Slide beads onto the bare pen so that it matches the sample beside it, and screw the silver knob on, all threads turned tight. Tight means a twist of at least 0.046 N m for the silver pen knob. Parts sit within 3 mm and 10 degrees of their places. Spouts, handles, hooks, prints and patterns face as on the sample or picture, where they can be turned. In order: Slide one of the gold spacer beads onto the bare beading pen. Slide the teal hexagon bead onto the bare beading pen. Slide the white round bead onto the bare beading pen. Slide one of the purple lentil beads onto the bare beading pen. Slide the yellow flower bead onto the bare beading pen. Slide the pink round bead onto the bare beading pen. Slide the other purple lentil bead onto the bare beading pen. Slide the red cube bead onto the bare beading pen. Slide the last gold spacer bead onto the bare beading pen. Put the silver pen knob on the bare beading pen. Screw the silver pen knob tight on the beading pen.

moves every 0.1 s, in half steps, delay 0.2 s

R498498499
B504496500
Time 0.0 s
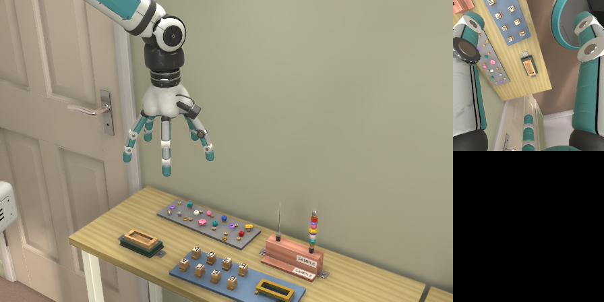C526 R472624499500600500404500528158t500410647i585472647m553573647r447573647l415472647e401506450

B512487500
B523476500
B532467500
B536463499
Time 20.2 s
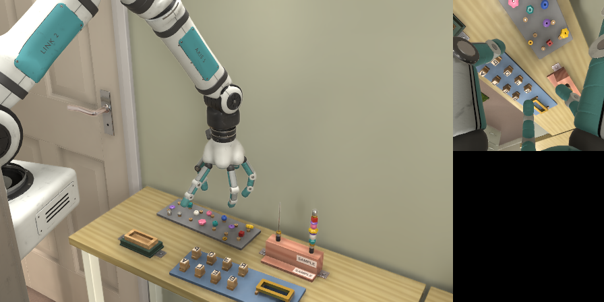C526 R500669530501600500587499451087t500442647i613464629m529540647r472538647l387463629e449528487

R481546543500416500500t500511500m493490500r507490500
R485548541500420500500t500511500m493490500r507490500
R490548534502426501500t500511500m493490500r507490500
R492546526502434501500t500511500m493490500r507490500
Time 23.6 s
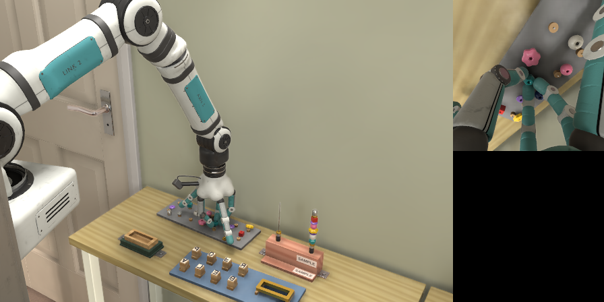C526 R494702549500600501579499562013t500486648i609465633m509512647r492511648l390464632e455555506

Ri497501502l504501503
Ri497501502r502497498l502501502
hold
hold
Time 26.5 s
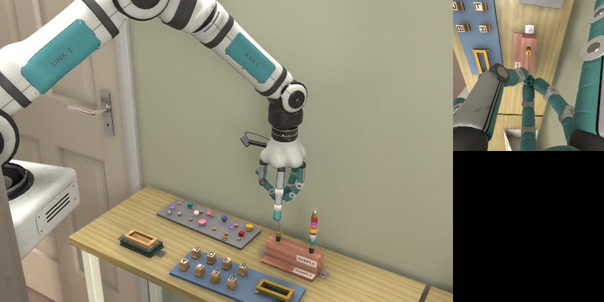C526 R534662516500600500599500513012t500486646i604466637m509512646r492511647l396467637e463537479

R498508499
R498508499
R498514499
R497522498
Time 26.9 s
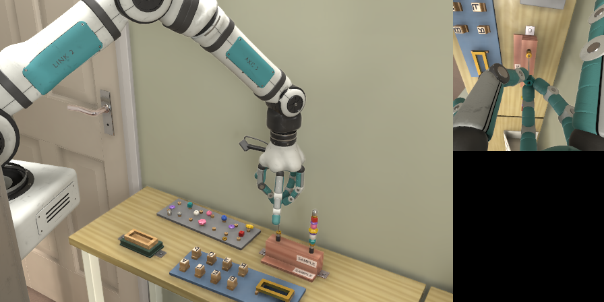C526 R534665517500600499599500513012t500486646i604466637m509512646r492511647l396467637e464538480

R498532499
R498540499
R498548499
R498550499
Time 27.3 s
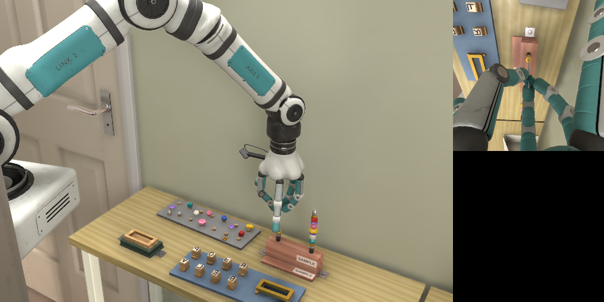C526 R534671517500600499599500513012t500486646i604466637m509512646r492511647l396467637e465541480

R497546498
R497536498
R498524499
R498514499
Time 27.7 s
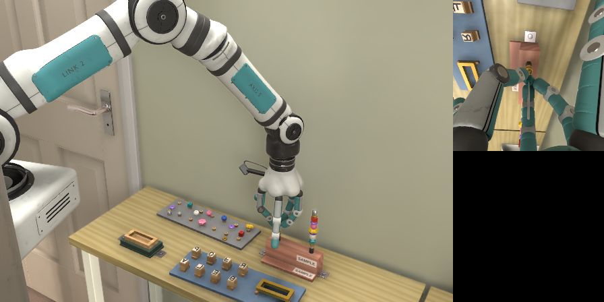C526 R534682517500600499599500513012t500486646i604466637m509512646r492511647l396467637e469548482

R498506499
hold
hold
hold
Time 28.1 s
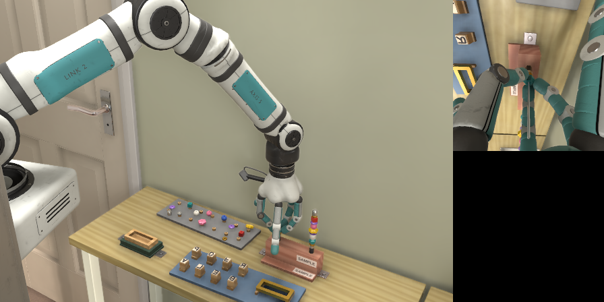C526 R534685517500600499599500513012t500486646i604466637m509512646r492511647l396467637e470550483

Rt500502499m499498499r501498499
R498498499t500500499m500499500r500499500
Rt500499500m500501500r500501500
R498494499m501501500r499501500
R498480499t500499500m501501500r499501500
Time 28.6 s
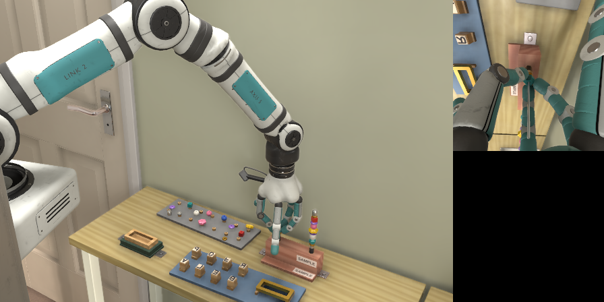C526 R534685517500600499599500513013t500486647i604466637m509512646r491511647l396467637e470550483

R498462499t500499500m501502500r499501500
R498440499t500495500m503504500r497504500l499500500
R497422498i504499496l495498496
R497418498i505498496m502502500
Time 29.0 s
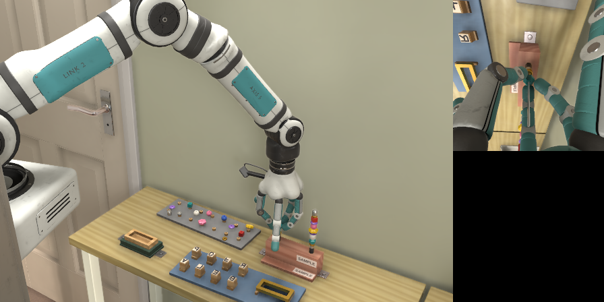C526 R534681517500600499599500513016t500484647i604466637m510513646r490513647l396467637e469548482

R493424503500498500500i507498494
R476444518500486500500i507498494l496499496
R455464535500468500500i506498495l496499496
R434484553500448500500
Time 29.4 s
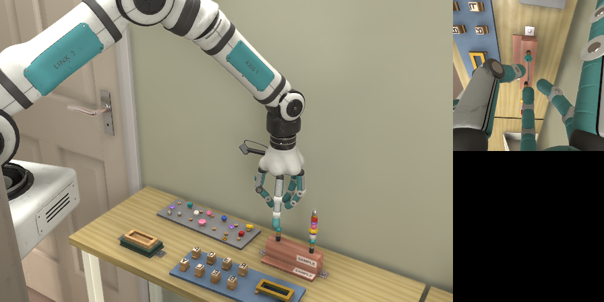C526 R534665517501600500599500514024t500480647i607465635m512516646r488516647l393465634e464538480

R419498564501434498500l498499498
R411512570501424498500
R408520574501420498500i502499498
R409530572500422500500
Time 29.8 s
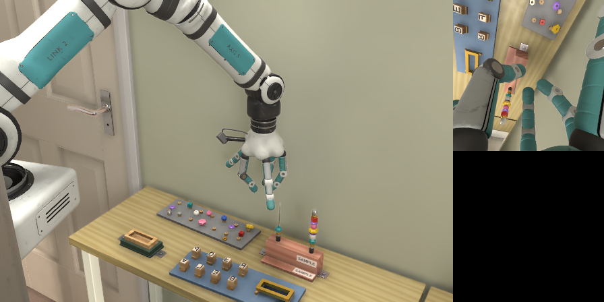C526 R521661528501600500588499547025t500480647i611464631m512516646r488516647l393465634e456532484

R411536570500426500500
R414546568501424498500i501500499
R418556566501420498500
R427566560501420498500
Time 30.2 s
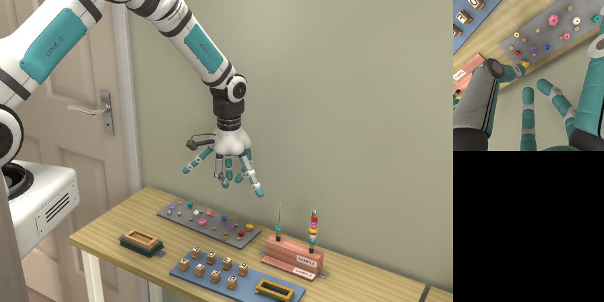C526 R502667544502600501547499588025t500480647i613463629m512516646r488516647l393465635e449533493

R437574552501426498500
R453576536501438498500
R470570523501452498500
R486554510501470498500
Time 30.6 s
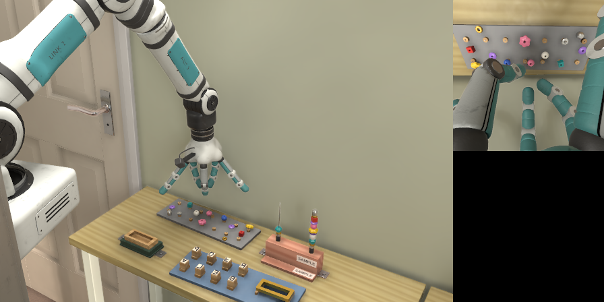C526 R486682557502600502490498600025t500480647i611464631m512516646r488516647l393465635e445541504

R493536503
R498516499
R499504497500500500500
hold
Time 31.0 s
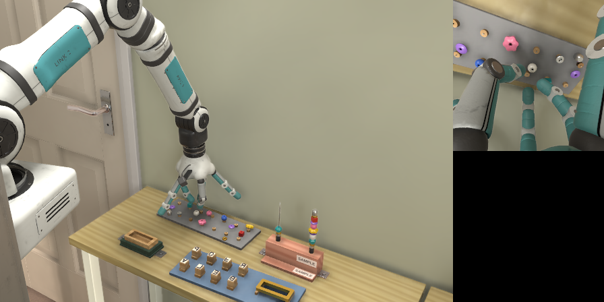C526 R482694561503600503466499594025t500480647i611464631m512516646r488516647l393465635e445549510

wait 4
R501498498
hold
hold
hold
R493504503
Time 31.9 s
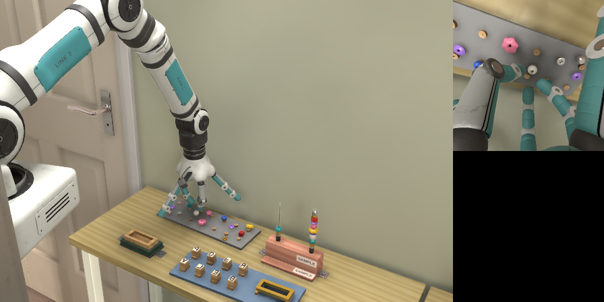C526 R482695561503600502466499594025t500480647i611464631m512516646r488516647l393465635e446550510

R491510506502498501500
R492518504
R494522501
R497520501
R500516500
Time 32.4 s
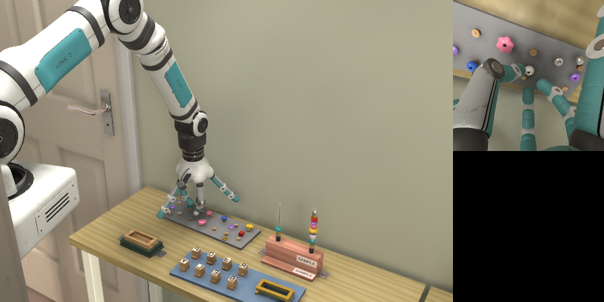C526 R481697562502600503465498594025t500480647i611464631m512516646r488516647l393465635e445552511

R499514497
R499508497
hold
hold
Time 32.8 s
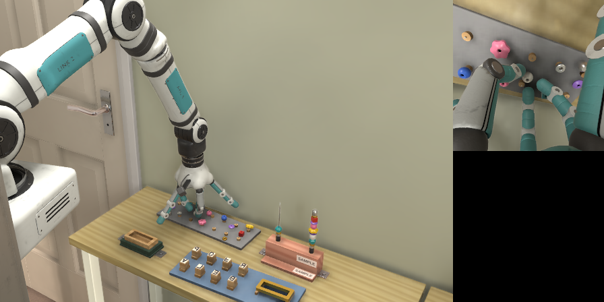C526 R481702562502600503465498594025t500480647i611464631m512516646r488516647l393465635e446555513

hold
Rt500504500m498498500r503497500l494498494
Rt500505500m497497500r503496500
Rt500505500m497497500r503496500
Rt500505500m497496500r504495500
Rt500505500m497496500r504495500
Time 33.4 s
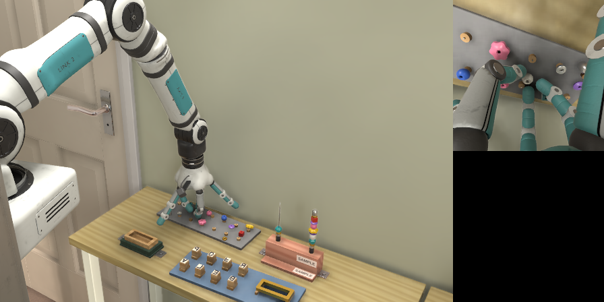C526 R481702562502600503465498594020t500483647i611464631m511515646r489515647l392465634e446555513

Rt500505500m497496500r504495500
Rt500501500m497496500r501499499
Rt500504497i501500499m499498498r502496497l496499496
Rt500506496i498500501m498497497r503495496l499500499
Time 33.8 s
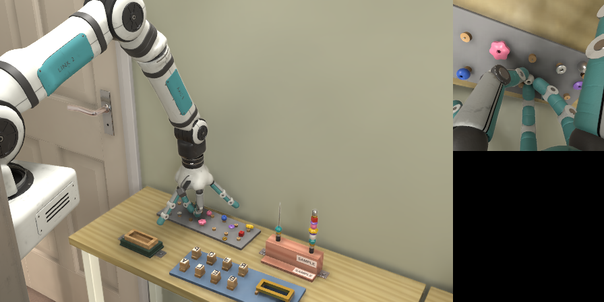C526 R481702562502600503465498594011t500487648i611464631m508511647r492511648l392465633e446555513

Ri496501503l501500501
Rt500504498i497501503m498498498r503496498l501500501
Ri499501501l501500500
Rl501500500
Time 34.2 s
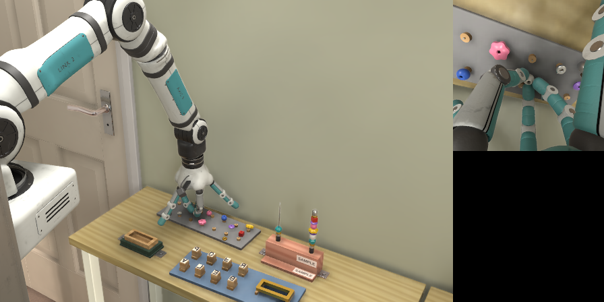C526 R481702562502600503465498594010t500488647i607465634m508511646r493510647l393465635e446555513

Rt500505498i501500499l501500501
Rl505502503
R498492499l506502504
R500480500t500505497i502499499l503501502
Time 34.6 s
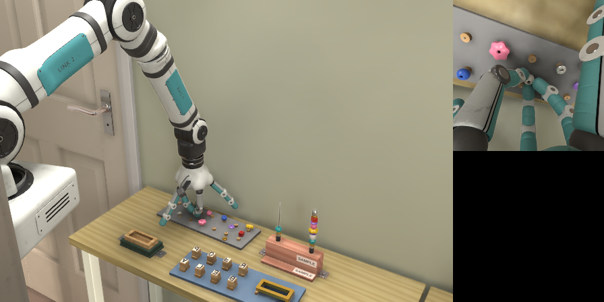C526 R481702562502600503465498594010t500487647i604467637m508511646r493510647l395465635e446555513

R502458497m497497498r503495497l503501502
R508438491l503501502
R520422480499502502500
R540412464i498500501
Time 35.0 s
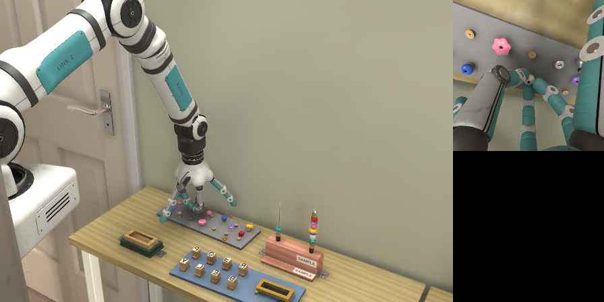C526 R481698562502600503465498594010t500488647i603467637m508511646r493511647l399467638e445552511

R559412450500504500500
R571422439497506501500
R579432435497506501500i497501502
R584440431
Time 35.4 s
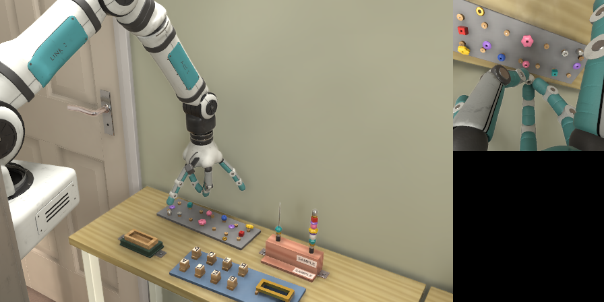C526 R489680555502600503467498594010t500488647i603466638m508511646r493510647l402468640e446539502

R586448427499504502500i497502502r504496497
R587456426497506501500
R590462425497506501500
R590466425i498500501
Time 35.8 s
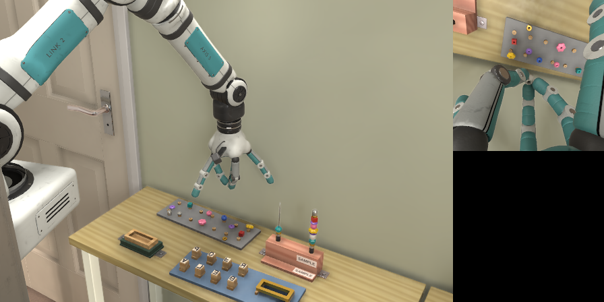C526 R507667541501600502471498596010t500488647i600467639m508511646r493510647l402468640e451533491

R583474428498504499500
R572484437498504499500
R555494453
R536504466500502500500
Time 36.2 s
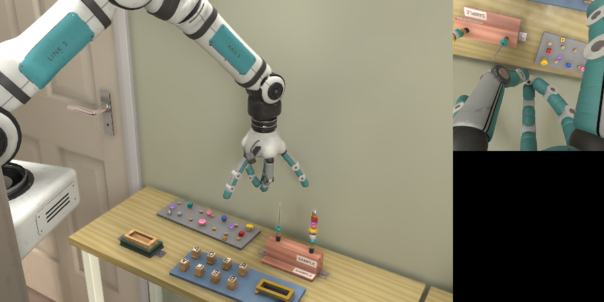C526 R526660525501600501474499597010t500488647i598468640m508511646r493511647l402468640e458533482

R519506482
R507504493
R499500497
hold
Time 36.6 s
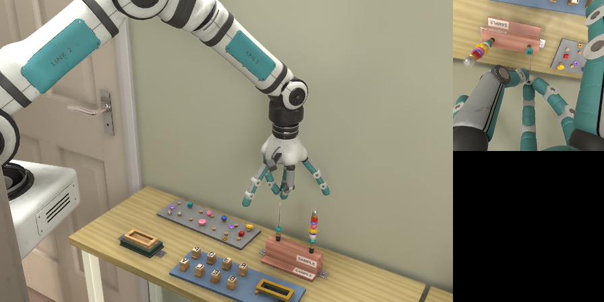C526 R535660517500600501475499597010t500488647i597468641m508511646r493511647l402468640e463536479

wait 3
R496498499
hold
R496498499
hold
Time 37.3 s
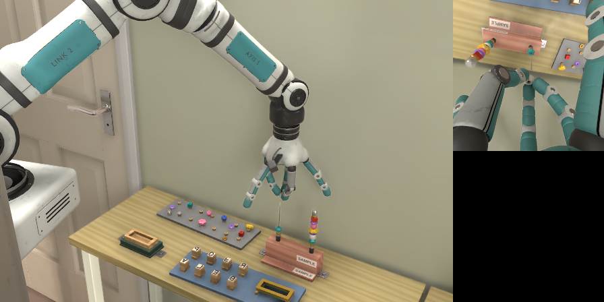C526 R536661517500600501475500597010t500488647i597468641m508511646r493511647l402468640e463537479

hold
R495504497501500498500
R491512496502500497500
R491514496
R497510498
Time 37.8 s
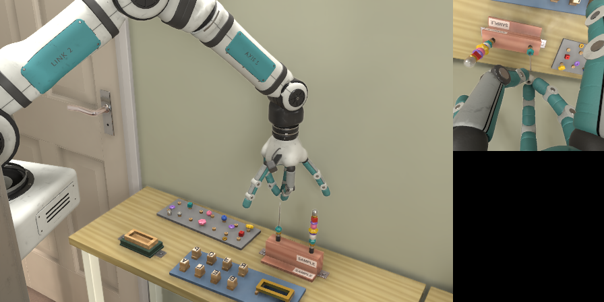C526 R535661517501600501475499597010t500488647i597468641m508511646r493511647l402468640e463536479

R498510499
R498512499
R498518499
R498528499
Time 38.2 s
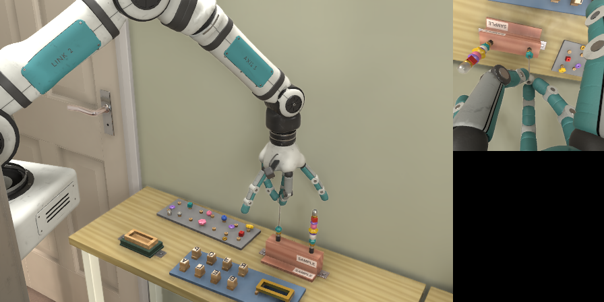C526 R534664517502600501475499597010t500488647i597468641m508511646r493511647l402468640e463537479

R497540498
R497546498
R498546499
R498540499
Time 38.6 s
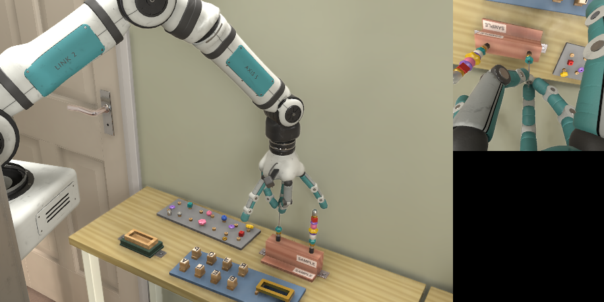C526 R534671517502600501475499597010t500488647i597468641m508511646r493511647l402468640e465541480

R498528499
R498516499
R497508498
hold
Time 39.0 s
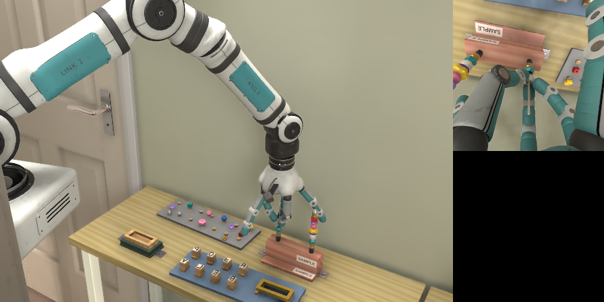C526 R535680517502600501475499597010t500488647i597468641m508511646r493511647l402468640e468546482

hold
hold
Rt500502499m499499499r501497499
R498498499t500500499m500499500r500499500
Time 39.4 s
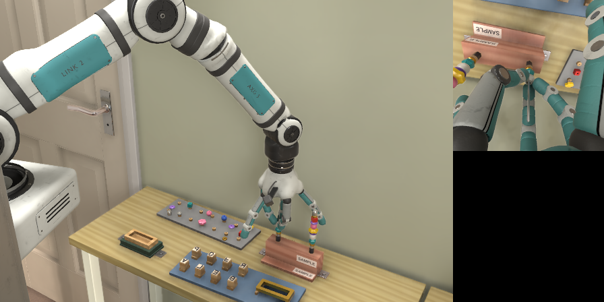C526 R534681517502600501475499597010t500488647i597468641m508511646r493511647l402468640e469547482

Rt500499500m500501500r500501500
R498494499m501501500r500501500
R498480499t500499500
R498464499t500499500m501502500r499501500
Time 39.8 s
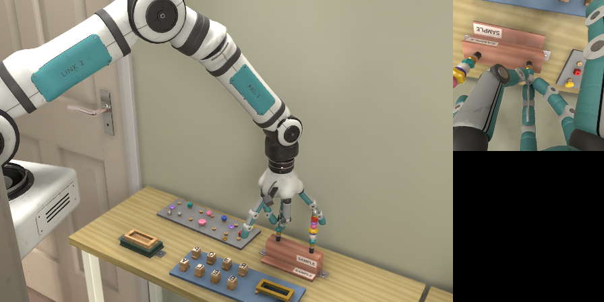C526 R534681517502600501475499597012t500486647i597468641m509511647r492511648l402468640e469547482

R497444498t500496500m502503500r498503500
R494430498i502499499r497504499l498499499
R494422501i508497494m501501500r498503499l492497494
R489422505497500501500i511497492l489497492
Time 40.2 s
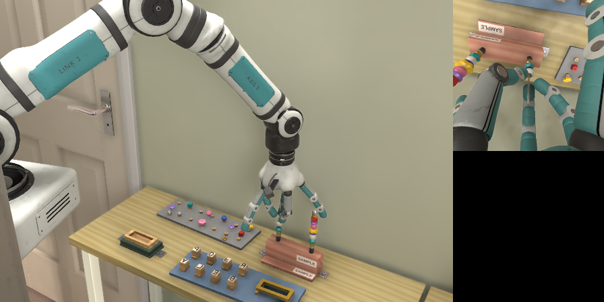C526 R535674517502600502475499597015t500485647i597468641m510513646r492513648l402468640e467543481

R477440513496500502500i511497491r499500500l489497492
R467464521498500503500i508498493l492498494
R475484517i505498496l495498496
Ri503499498
